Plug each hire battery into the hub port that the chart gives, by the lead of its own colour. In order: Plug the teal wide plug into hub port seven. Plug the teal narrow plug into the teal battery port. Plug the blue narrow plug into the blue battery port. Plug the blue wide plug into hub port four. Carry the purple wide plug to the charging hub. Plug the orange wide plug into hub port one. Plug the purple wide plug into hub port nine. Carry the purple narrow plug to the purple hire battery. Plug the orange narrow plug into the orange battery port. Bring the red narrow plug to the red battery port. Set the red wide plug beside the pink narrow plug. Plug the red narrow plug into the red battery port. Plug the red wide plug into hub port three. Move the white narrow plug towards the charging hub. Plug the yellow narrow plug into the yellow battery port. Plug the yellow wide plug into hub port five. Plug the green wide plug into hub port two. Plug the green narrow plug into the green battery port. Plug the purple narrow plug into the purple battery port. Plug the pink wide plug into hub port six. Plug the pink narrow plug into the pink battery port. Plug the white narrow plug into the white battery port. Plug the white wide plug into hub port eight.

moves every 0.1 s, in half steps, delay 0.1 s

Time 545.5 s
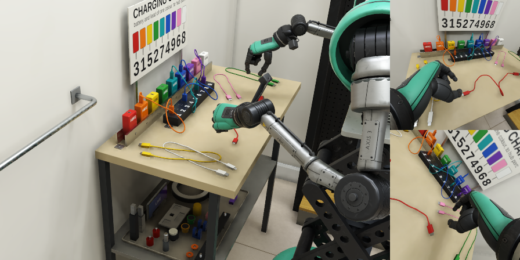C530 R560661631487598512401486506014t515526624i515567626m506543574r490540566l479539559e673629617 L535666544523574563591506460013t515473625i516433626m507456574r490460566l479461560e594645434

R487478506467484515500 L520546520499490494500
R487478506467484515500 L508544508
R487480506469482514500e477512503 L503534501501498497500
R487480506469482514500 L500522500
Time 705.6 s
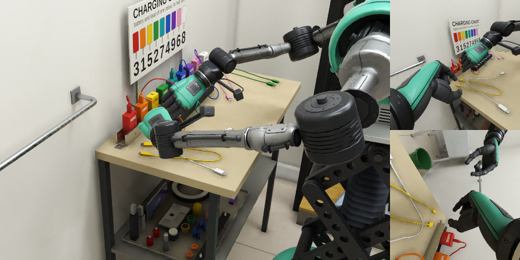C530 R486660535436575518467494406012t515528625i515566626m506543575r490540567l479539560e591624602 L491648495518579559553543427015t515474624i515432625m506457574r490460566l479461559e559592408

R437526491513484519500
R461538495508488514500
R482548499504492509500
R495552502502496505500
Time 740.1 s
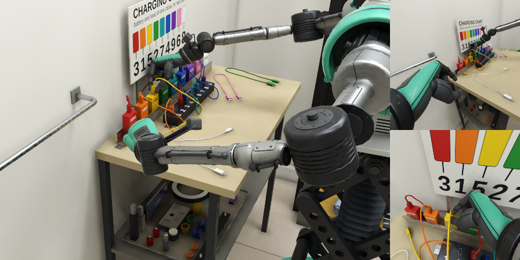C530 R474662591466581452412491546001t512535625i516556626m507545563r490543556l478541550e595613611 L484648481518578560553543427015t515474624i515432625m506457574r490460566l479461559e552592394

R497510497501498497500
R499512503
R500514500499498498500
R502514495
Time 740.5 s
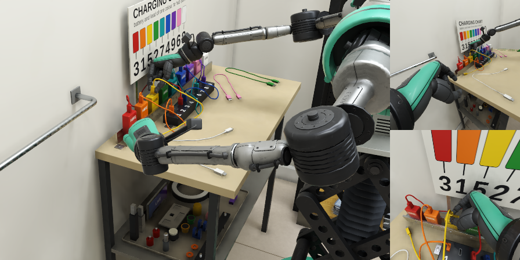C530 R474662591467581452411491546001t512534625i516555626m507545563r490543556l478541550e595613610 L484648481518578560553543427015t515474624i515432625m506457574r490460566l479461559e552592394

R502516495
R501516502
R501516502
R501516497
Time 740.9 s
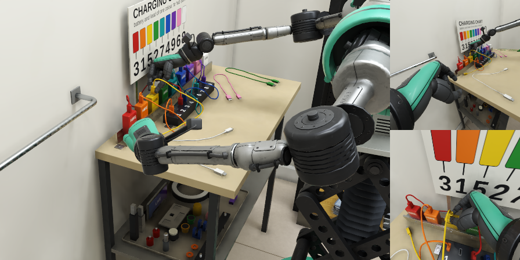C530 R474662591467581451411491545001t512535625i516556626m507545563r490543556l478541550e595613610 L484648481518578560553543427015t515474624i515432625m506457574r490460566l479461559e552592394

hold
hold
hold
hold
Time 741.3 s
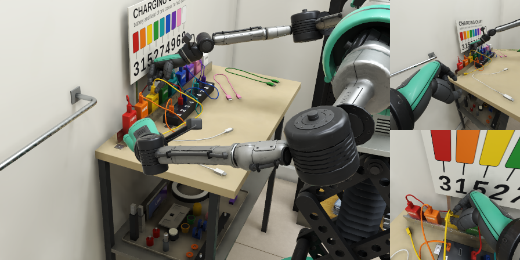C530 R474662591467581451411491545001t513535625i516556626m507545563r490543556l478541550e595613610 L484648481518578560553543427015t515474624i515432625m506457574r490460566l479461559e552592394

hold
R501508497
R501498497
R502486499501506497500
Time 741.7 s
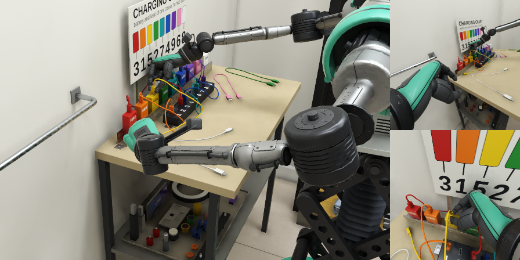C530 R474662591467581452411491545001t512535624i516556626m507545563r490543556l478541550e595613610 L484648481518578560553543427015t515474624i515432625m506457574r490460566l479461559e552592394

R503476501500514500500
R503478501t506523492i504479491m500500499
R501490502500504500500t505515496i503486495
hold
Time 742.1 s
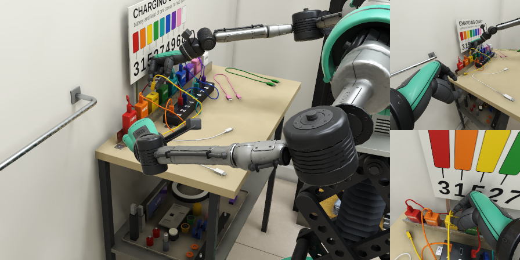C530 R474659591464581454414491551001t512534625i516556626m507545563r490543556l478541550e596613612 L484648481518578560553543427015t515474624i515432625m506457574r490460566l479461559e552592394

Rt504516495
R500500500
hold
hold
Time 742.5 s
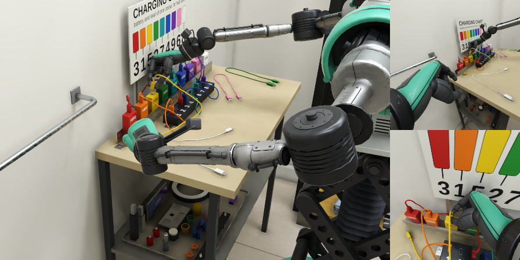C530 R474658591465581454414492551001t512534625i518556626m507545562r490543556l478541550e596612612 L483648481518578560553543427015t515474624i515432625m506457574r490460566l479461559e552592394

hold
hold
R501508502497500499500
R502516504
R502516504
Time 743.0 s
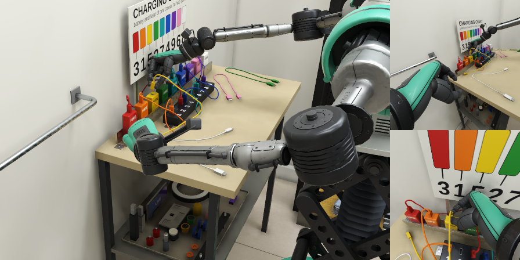C530 R474659592465581453414492551001t512534625i518556626m507545562r490543556l478541550e596612611 L483648481518578560553543427015t515474624i515432625m506457574r490460566l479461559e552592394

R500512500
R499510498500496500500t505516495
R499510498500494500500
R501510502500494500500t504517495i501484494
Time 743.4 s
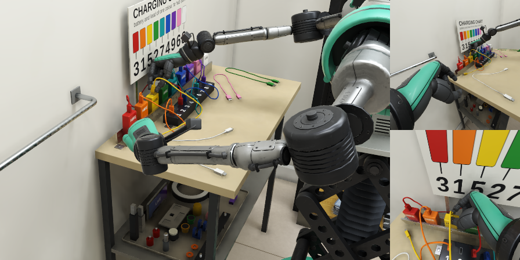C530 R474662592465581452414492550001t512534625i518556626m507545562r490543556l478541550e596613611 L484648481518578560553543427015t515474624i515432625m506457574r490460566l479461559e552592394

R501512502t504520493i501481492m500500501
R500512500499496498500t504522492i502478491
R501514497499496498500t505525490i504476489
Rt505528489i505474488
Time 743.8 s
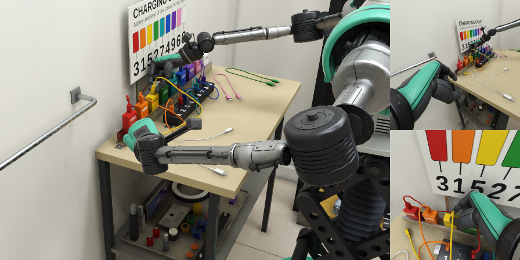C530 R474662592466580451412492547001t513534625i516556626m507545563r490543556l478541550e595613610 L484648481518578560553543427015t515474624i515432625m506457574r490460566l479461559e552592394

R502512495t505530488i505471486
hold
hold
hold
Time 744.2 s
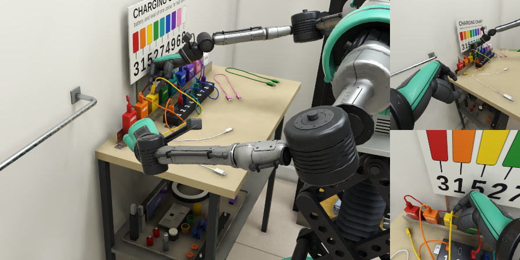C530 R474662592467580451412492547000t512535625i517556626m507545563r490543556l478541550e595613610 L484648481518578560553543427015t515474624i515432625m506457574r490460566l479461559e552592394

R497508497501502497500
R494504496501504497500
R493508494
R494512496500496500500
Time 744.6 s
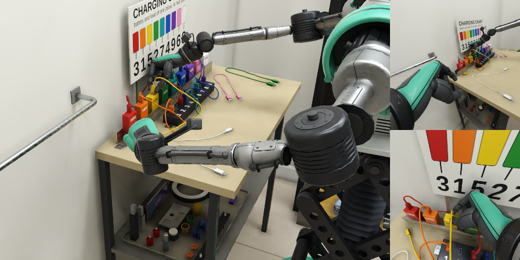C530 R474662592466581451413493548000t512535625i517555626m507545563r490543556l478541550e595613610 L484648481518578560553543427015t515474624i515432625m506457574r490460566l479461559e552592394

R497514499
R499516503500496500500
R499518498
R498518496501498497500
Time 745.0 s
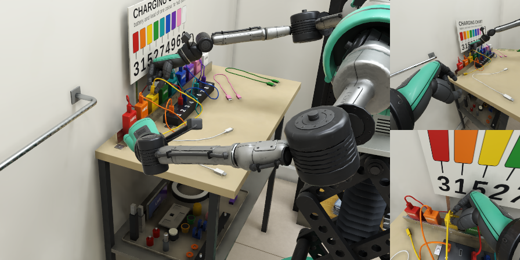C530 R474662592467580450412492546000t511534625i517555626m507545563r490543556l478541550e594613610 L484648481518578560553543427015t515474624i515432625m506457574r490460566l479461559e552592394

hold
R500518500
R500520500
R499520498
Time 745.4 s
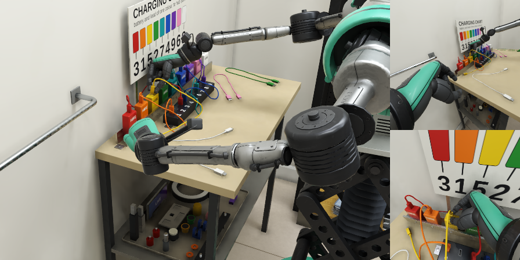C530 R474662592467580450411492545000t511534625i517555626m507545563r490543556l478541550e594613610 L484648481518578560553543427015t515474624i515432625m506457574r490460566l479461559e552592394

hold
hold
hold
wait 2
R504508498501506497500
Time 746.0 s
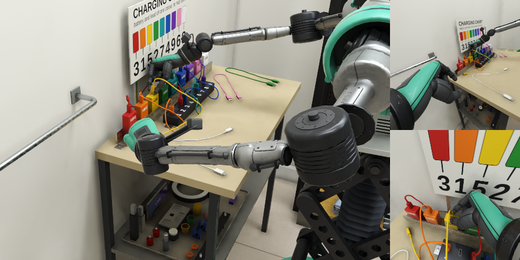C530 R474663592467580450411492545000t511534625i517555626m507545563r490543556l478541550e594613609 L484648481518578560553543427015t515474624i515432625m506457574r490460566l479461559e552592394

R507498501501510497500e510494513
R505492502499510498500
R503490501500506500500
R503490503t508523492i503478491m500500499
